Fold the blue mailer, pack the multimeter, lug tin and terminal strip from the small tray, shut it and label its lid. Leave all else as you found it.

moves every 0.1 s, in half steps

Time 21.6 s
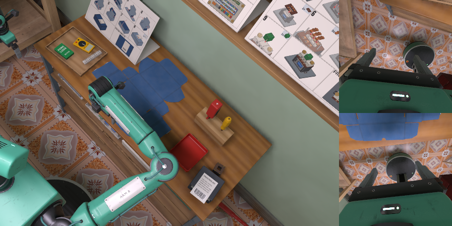C563 R469816397500600500575500434110e529773327 L358816470500600499576500435110e280774420

R501498498 L499498496
hold
L499500496
R499498496 L498504494499496498500
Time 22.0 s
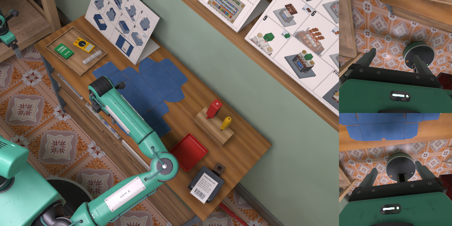C563 R469816397500600500575500434110e529773327 L358817470500600499576499435110e280774420

L500510492497494497500
L499518490497494497500e496514499
L500522487496492495500
L504524484494490493500
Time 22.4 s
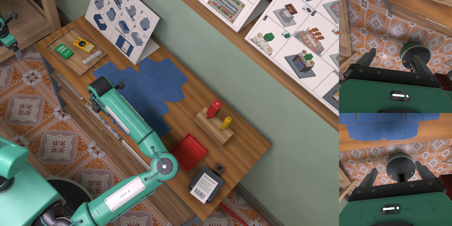C563 R469816397500600500575500434110e529773327 L359821468504600496580495440110e279780420

L510528483492490494500
L515534479492490494500e500540506
L522536477491490492500e503550510
L530536475491492492500
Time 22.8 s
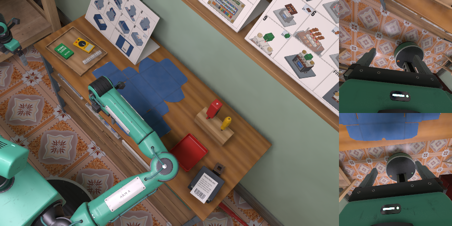C563 R469816397500600500575500434110e529773327 L363829464510599490583487446110e279788421

Re499504502 L539538470490494493500e516568520
L549536467490494493500e524568524
L561530466490496493500e534568530
L570530461490498495500e541562534
